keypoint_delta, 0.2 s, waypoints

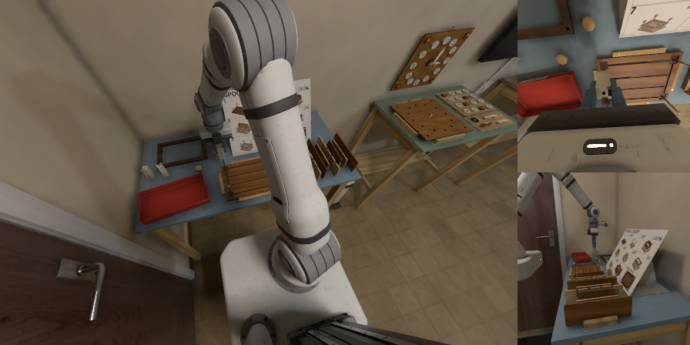R -157 585 513, 0 100 -1, 97 0 26, 24. Base. Camera 738, 0 83 56, 100 0 0

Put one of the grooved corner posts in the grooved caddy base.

R500506500522500506478501494 B500500500
